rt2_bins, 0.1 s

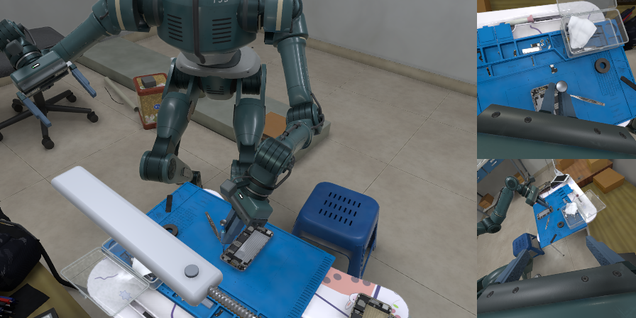R 435 -238 756, 34 72 -60, 78 -57 -24, 110. L 597 150 563, 28 -41 -87, -82 -57 0, 9. Camera 1133 235 1196, -78 -9 -61, -13 99 2

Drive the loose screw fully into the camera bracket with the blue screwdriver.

0 128 128 128 128 128 128 0 128 128 128 128 128 110 255
